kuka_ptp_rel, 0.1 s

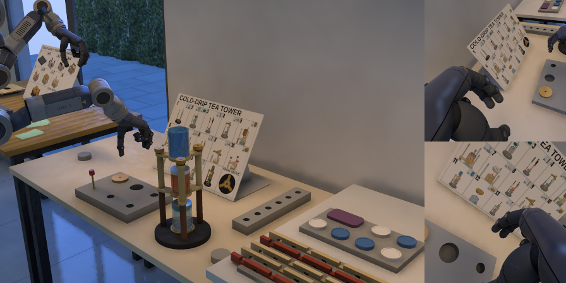R joints 52 3 -38 95 16 -63 -23, 469 -258 186, -1 0 -100, 99 12 -1, 78, tips 15 0 124, 24 94 125, 7 93 126, -10 40 66, -22 39 59. L joints 26 33 -14 98 53 -107 -13, 463 158 396, -24 -35 -91, -82 58 0, 32, tips 15 -24 124, 24 -70 125, 6 -70 125, -10 -40 66, -21 -39 60. Torso joints 735. Base. Camera -240 -1643 772, 56 76 -35, 80 -60 -2

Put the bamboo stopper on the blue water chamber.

R: PTP_REL {A1 -1.76, A2 -1.07, A3 -1.19, A4 -2.02, A5 -1.65, A6 3.52, A7 1.63}
R: GRIP(78.8)
L: GRIP(31.9)
